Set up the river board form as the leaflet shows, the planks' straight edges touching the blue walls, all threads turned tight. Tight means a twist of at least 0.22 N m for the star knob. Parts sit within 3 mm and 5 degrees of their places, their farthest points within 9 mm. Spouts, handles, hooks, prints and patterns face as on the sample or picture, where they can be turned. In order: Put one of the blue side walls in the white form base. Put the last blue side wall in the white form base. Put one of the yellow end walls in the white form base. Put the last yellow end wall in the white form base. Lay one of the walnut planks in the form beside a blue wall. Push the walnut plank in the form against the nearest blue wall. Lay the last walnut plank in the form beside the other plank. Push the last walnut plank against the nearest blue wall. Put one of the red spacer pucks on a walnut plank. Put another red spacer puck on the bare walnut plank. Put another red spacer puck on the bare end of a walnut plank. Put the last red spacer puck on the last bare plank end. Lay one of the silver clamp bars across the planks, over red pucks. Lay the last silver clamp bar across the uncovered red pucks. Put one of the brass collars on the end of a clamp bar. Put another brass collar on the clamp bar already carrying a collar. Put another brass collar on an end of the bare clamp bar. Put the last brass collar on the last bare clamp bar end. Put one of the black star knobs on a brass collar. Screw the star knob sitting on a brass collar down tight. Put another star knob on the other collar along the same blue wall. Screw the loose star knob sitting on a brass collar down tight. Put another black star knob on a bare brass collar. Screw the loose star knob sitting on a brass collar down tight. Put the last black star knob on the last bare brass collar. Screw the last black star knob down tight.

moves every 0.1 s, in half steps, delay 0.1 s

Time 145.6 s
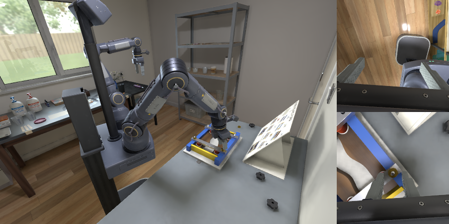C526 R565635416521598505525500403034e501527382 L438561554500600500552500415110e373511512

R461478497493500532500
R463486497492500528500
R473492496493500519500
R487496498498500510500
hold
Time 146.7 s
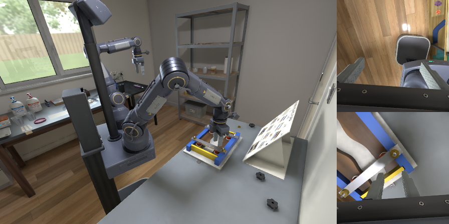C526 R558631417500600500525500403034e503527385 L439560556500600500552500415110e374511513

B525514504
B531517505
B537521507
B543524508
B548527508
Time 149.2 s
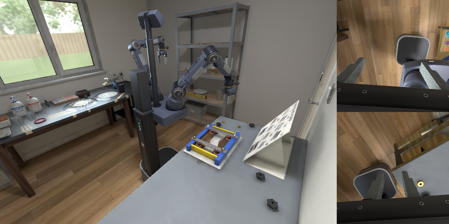C526 R615631550500600500538500408034e565527510 L478561671500600500563500422110e420511620

hold
hold
hold
hold
R497498497500500500506
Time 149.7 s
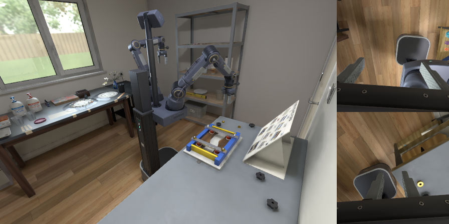C526 R616631550500600500538500408034e565527510 L479561672500600500563500422110e420511620

R491496484500502500500
R482494466500504500500
R467492436500508500500
R457490411500512500500
R452494402500512500500
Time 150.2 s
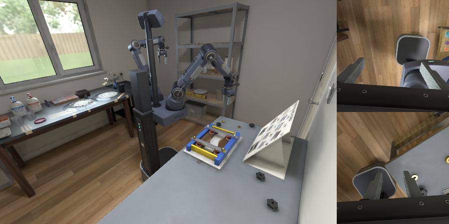C526 R609630537500600500532500405040e556522506 L479561672500600500563500422110e420511620

R454506408500510500500
R466540429500508500500
R475574448500506500500
R484594469500504500500
R491598484
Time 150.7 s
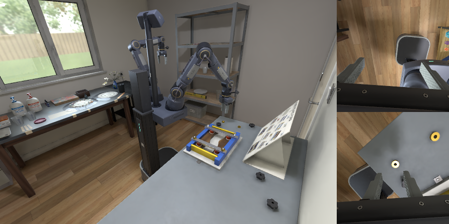C526 R601644519500600500526500403040e556523502 L479561672500600500563500422110e420511620

R495576494e553544489
R499544498e530528493
R499520498
hold
hold
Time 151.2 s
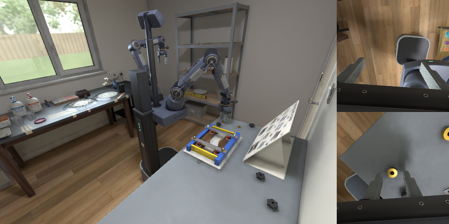C526 R601656518500600500526500403040e564530501 L479561672500600500563500422110e420511620

hold
R498506501
R498516501500502500500
R498518501
R498516501500500500460
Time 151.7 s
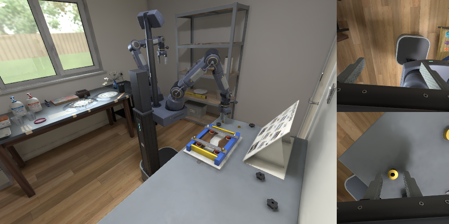C526 R601659519500600500525500403040e566532501 L479561672500600500563500422110e420511620

R498510501
R499506498
R499502498
hold
hold
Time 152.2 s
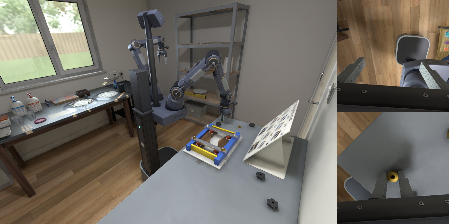C526 R601661519500600500525500403021e567533501 L479561672500600500563500422110e420511620

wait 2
R497484500
R496466498
R492438494
R485412489
R475398479
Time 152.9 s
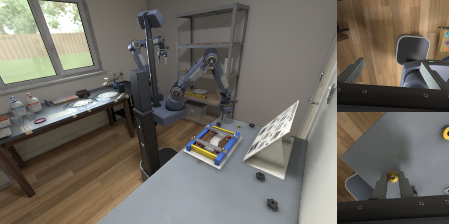C526 R600651518500600500525500403021e557525501 L479561671500600500563500422110e420511620

R464402467
R446426449
R431452433
R420476421
R415492417
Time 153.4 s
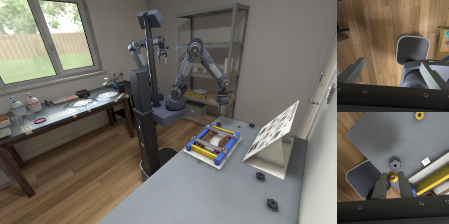C526 R586631505501600500525500403021e534512507 L479561671500600500563500422110e420511620

R412498414498500501500
R415500417
R423506424
R432512435
R454516455
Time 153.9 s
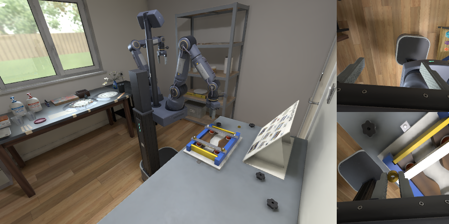C526 R564631483501600500525500403021e528509511 L479561672500600500563500422110e420511620

R474520475
R488520489
R497516497
R501508502
hold
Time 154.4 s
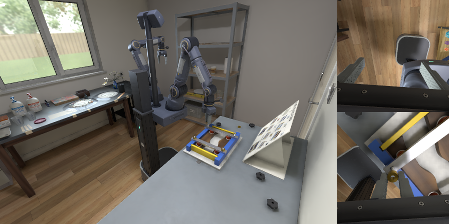C526 R559636478500600500525500403021e531511508 L479561671500600500563500422110e420511620

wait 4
R500500500
hold
hold
R500504500
R500508500
R500508500
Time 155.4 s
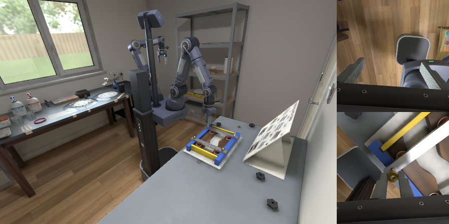C526 R560637478500600500525500403021e532511507 L479561671500600500563500422110e420511620

R500508500
R499512498
R497512500
R498508501
hold
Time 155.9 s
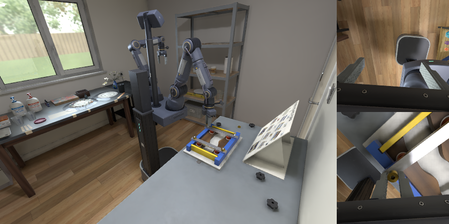C526 R560640478500600500525500403021e534513505 L479561671500600500563500422110e420511620

hold
hold
R499508498
R499516498
R500518500
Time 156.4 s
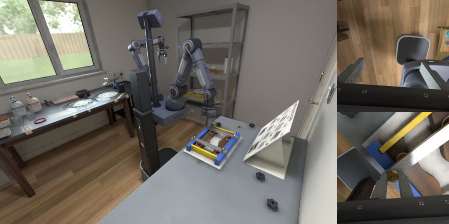C526 R560642478500600500525500403021e536514504 L479561671500600500563500422110e420511620

R500512500500500500514
hold
hold
hold
hold
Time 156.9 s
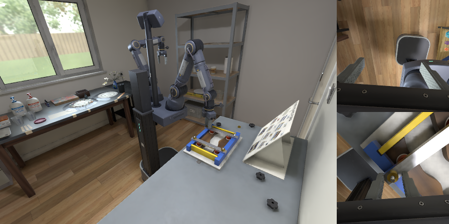C526 R560644478500600500525500403035e537514502 L479561671500600500563500422110e420511620

hold
R501484502
R511468504
R539464512 L498500501
R569468520500500500505
R596480527
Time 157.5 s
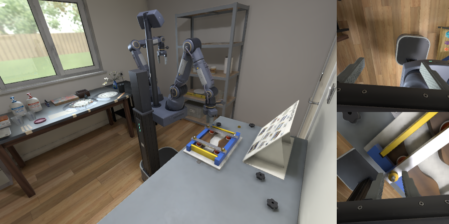C526 R566638480500600500525500403035e534512506 L478561672500600500563500422110e420511620

R614494532
R625500536e551528470
R625500536
R621500534
R617506537
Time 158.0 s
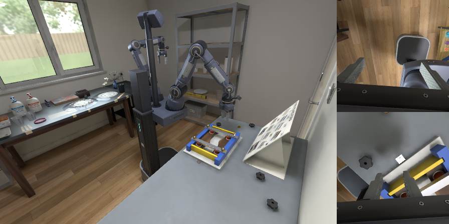C526 R601636490499600500525500403040e549520500 L479561671500600500563500422110e420511620

R609520534
R594536528
R565562518
R537580510
R517570504
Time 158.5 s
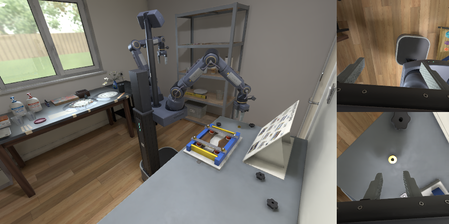C526 R623647497499600500525500403040e568536498 L479561672500600500563500422110e420511620

R503544500
R497518500
hold
R497498500
hold
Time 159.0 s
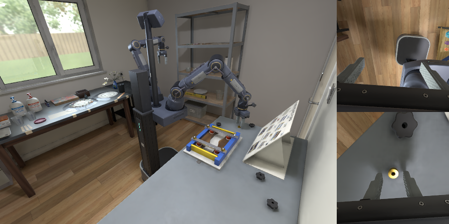C526 R624656497500600500525500403040e571539498 L479561672500600500563500422110e420511620

hold
hold
R496498498
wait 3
R498506501
R498516501
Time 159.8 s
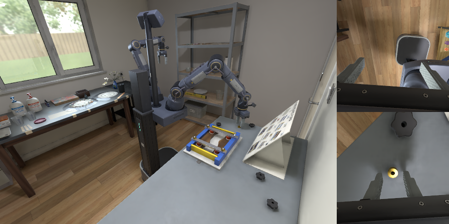C526 R624656497500600500525500403040e572540498 L479561672500600500563500422110e420511620

R497520500
R499516498500500500460
R499510498
R497506500
hold
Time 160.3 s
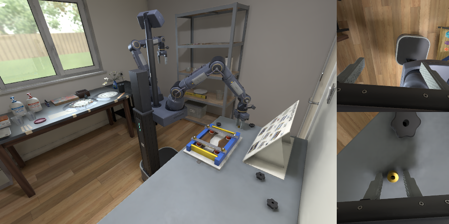C526 R624661497500600500525500403029e574542498 L479561672500600500563500422110e420511620

hold
hold
hold
hold
R499484498
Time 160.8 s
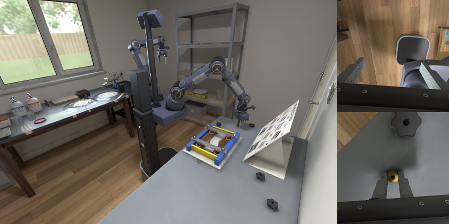C526 R624661497500600500525500403019e574542498 L479561672500600500563500422110e420511620

R497464497
R494436492
R490412488
R481402477
R472404461
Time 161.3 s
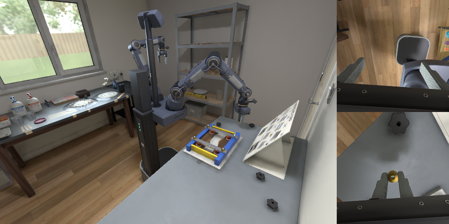C526 R622643494500600500525500403019e564532498 L479561672500600500563500422110e420511620

R460424437
R450450419
R443476407
R438492401
R435498395e470496473
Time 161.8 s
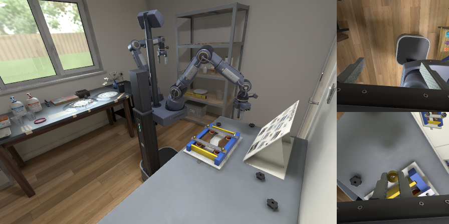C526 R609631472500600500525500403019e552524495 L479561672500600500563500422110e420511620

R438500401
R441506408
R450510419
R469514448
R482520473
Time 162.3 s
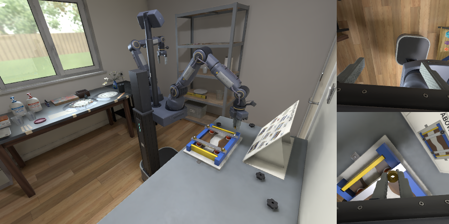C526 R595633449500600500525500403019e548526489 L479561671500600500563500422110e420511620

R492520491
R496514498
R498506501
R498502501
hold
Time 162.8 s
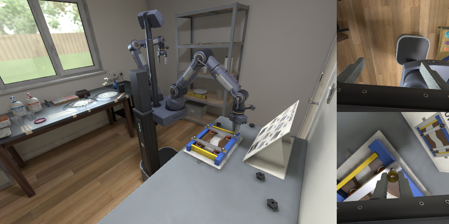C526 R594637448500600500525500403019e549528487 L479561671500600500563500422110e420511620

hold
R497502500
R497506500
R497508500
R498508501
R498510501
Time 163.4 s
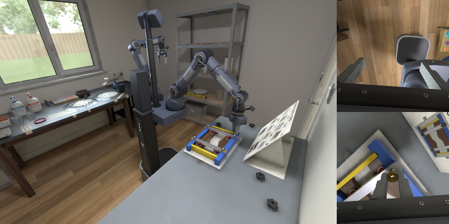C526 R594638448500600500525500403019e549529486 L479561671500600500563500422110e420511620

R498512501
R498508501
hold
hold
R497508500
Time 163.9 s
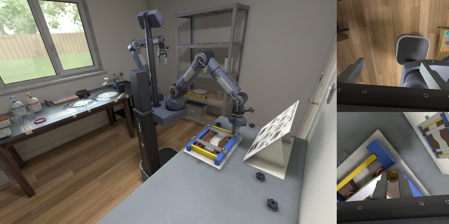C526 R594641448500600500525500403019e550529486 L479561671500600500563500422110e420511620

R497516500
R498516501
R498512501500500497515
hold
R498500501500500500500
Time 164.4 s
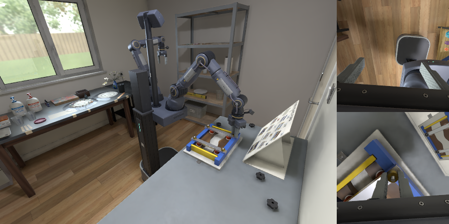C526 R594644448501600500525500403019e551531484 L479561671500600500563500422110e420511620

hold
hold
hold
hold
hold
R501484502
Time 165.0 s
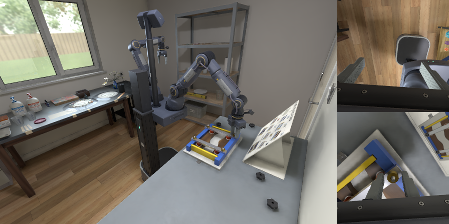C526 R594644448500600500525500403034e551531484 L479561671500600500563500422110e420511620

R505470506500500500523
R521462522
R541464539
R562476558
R578488571
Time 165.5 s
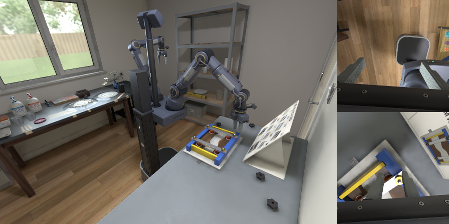C526 R603636456500600500525500403048e552528489 L479561671500600500563500422110e420511620

R585496580
R585498580
R583500579
R587500581e545528517
R583502577e547534518
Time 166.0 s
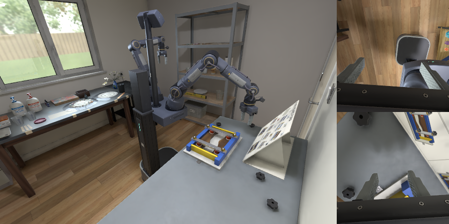C526 R627636478500600500525500403057e564534494 L479561672500600500563500422110e420511620

R583504577e552538524
R575516570e553542526
R564530561e551546523
R543552542
R523564525
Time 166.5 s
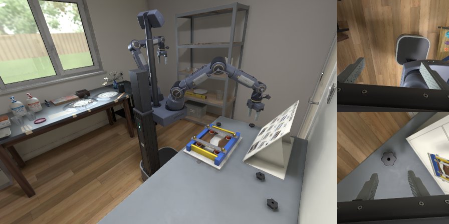C526 R646644495500600500525500403057e578546501 L479561672500600500563500422110e420511620

R509554511
R503534503
R500516500
hold
hold
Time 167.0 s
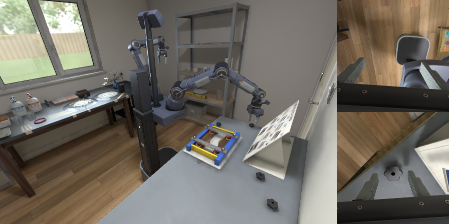C526 R648653497500600500525500403057e582552501 L479561671500600500563500422110e420511620

hold
R497510500
R497522500
R496528498
R497522500500502500460
R497514500500502500460
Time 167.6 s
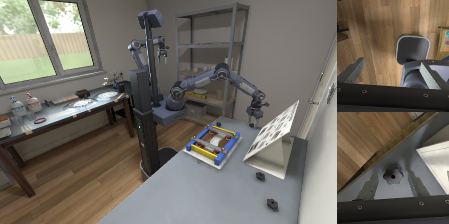C526 R647658497500600500525500403057e583555501 L479561672500600500563500422110e420511620

R497506500500500500460
hold
R497498500500500500460
R498498501499500498462
hold
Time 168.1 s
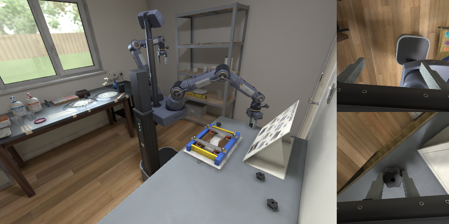C526 R647659496500600500524500403034e583555501 L479561671500600500563500422110e420511620

R497498500
hold
hold
R496484498
R495464497
R489434496502498499500
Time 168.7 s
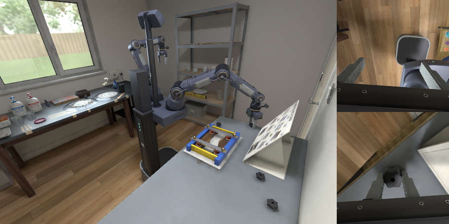C526 R647657496500600500524499403034e582553501 L479561672500600500563500422110e420511620

R479408494501496502500
R459396485501494502500
R439400478500490500500
R419422466500486500500
R403442459501484502500
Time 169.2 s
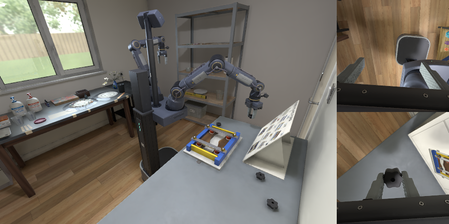C526 R637633492501600500531500405034e567533499 L479561671500600500563500422110e420511620

R395462455501482502500
R388476453500480500500
R385488453498480501500
R384492452498480501500
R385496450501480502500
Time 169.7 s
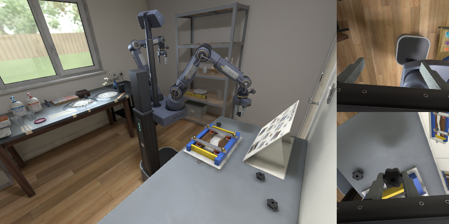C526 R608626480501600500547500412034e546519500 L479561671500600500563500422110e420511620

R386498452501482502500
R389500452500482500500
R389500452500480500500
R385498450498480501500
R388498453498480501500
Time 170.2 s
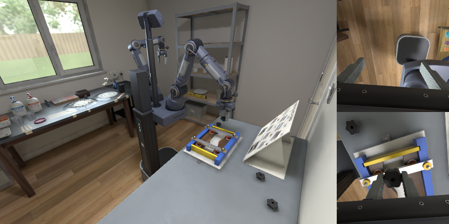C526 R577626466501600501562500422034e534513505 L479561671500600500563500422110e420511620

R386500452500480500500
R386500452501478502500
R386500452500478503500
R389504452498480501500
R404518461500482500500
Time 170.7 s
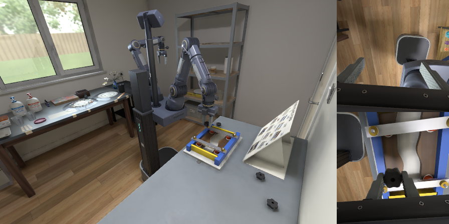C526 R546626453500600500576500435034e532512505 L479561671500600500563500422110e420511620

R423532468500486500500
R454534479498492501500
R478530490498496501500e500512472
R492522496
R497516500
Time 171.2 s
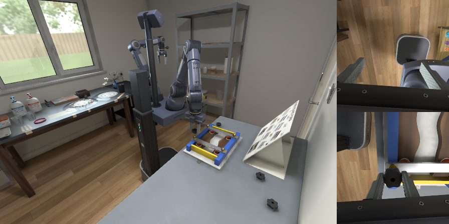C526 R531634447500600500581500441034e534516497 L479561671500600500563500422110e420511620

hold
hold
hold
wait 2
R501500502
hold
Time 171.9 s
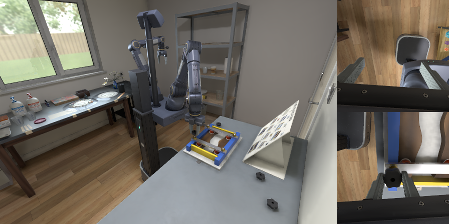C526 R531636447500600500581500441034e534516496 L479561671500600500563500422110e420511620

hold
hold
R500504500
R500506500
R500508500
R500508500
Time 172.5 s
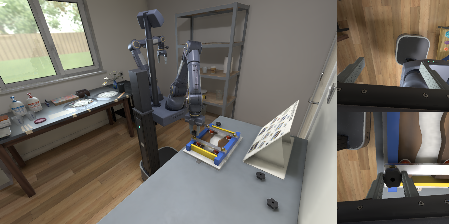C526 R532637447500600500581500442034e535517495 L479561671500600500563500422110e420511620

R500512500
R500516500
R498512501
hold
hold
R498506501500534500500
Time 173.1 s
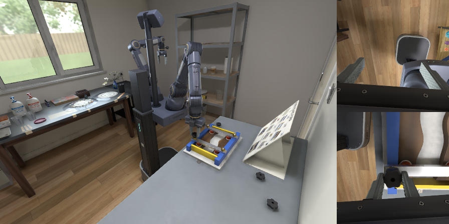C526 R532639446500600500581500442034e535518493 L479561672500600500563500422110e420511620

R498506501500572500500
R498506501500596500500
R500506500500608500500
R500506500500610500500
R500506500499610498500
